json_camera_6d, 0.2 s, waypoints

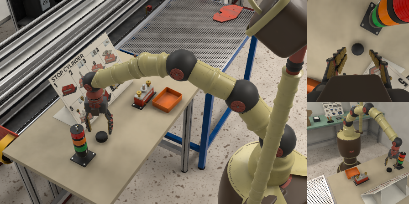R -241 118 1757, 1 72 70, -100 -1 3, 80. Base. Camera 1383, -2 -72 -70
{"arm": {"position": [-0.241, 0.118, 1.757], "rotation": [-0.030, 0.695, -0.718, -1.000, -0.015, 0.028], "gripper": 0.080}, "base": [0.000, 0.000, 0.000]}

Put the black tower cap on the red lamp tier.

{"arm": {"position": [-0.241, 0.118, 1.758], "rotation": [-0.029, 0.699, -0.714, -1.000, -0.016, 0.026], "gripper": 0.080}, "base": [0.000, 0.000, 0.000]}
